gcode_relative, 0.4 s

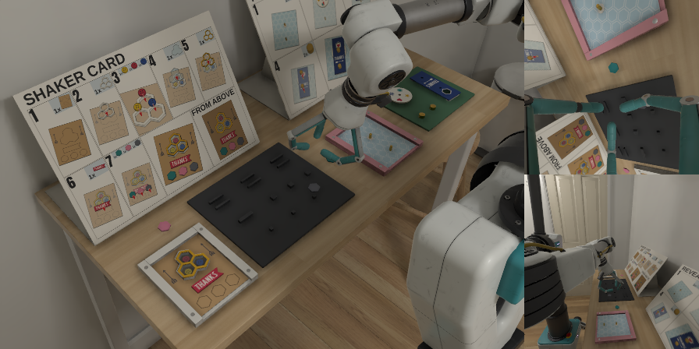R 475 -137 59, 41 7 -91, -64 74 -23, 31, tips 0 -22 168, 19 11 167, -19 11 167. Camera -87 468 808, 54 -46 -71, -65 -76 0

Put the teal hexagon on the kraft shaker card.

G91 G1 X-0.4 Y-27.4 Z-17.0 A-1.6 B14.9 C-3.2 S31.1
